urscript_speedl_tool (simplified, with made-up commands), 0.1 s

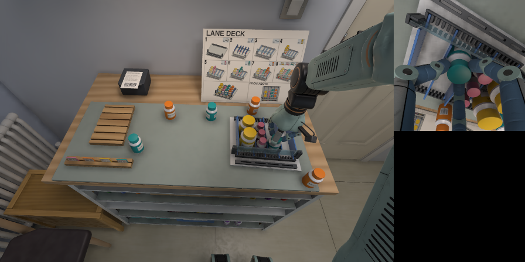R 276 554 371, 1 100 -1, -99 1 12, 28, tips 0 -22 146, 19 11 146, -19 10 146. Base. Head 3 54. Camera 1512, 0 81 59, 100 0 0

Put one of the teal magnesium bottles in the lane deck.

speedl(in_tool([0.000, 0.000, 0.000, 0.00, 0.00, 0.00]), a=5)
rq_move(208)
set_thumb([0.000, -0.041, 0.010])
set_index([0.046, 0.030, 0.015])
set_middle([-0.045, 0.025, 0.015])
set_base([0.000, 0.000, 0.00])
set_head([0.00, 0.00])
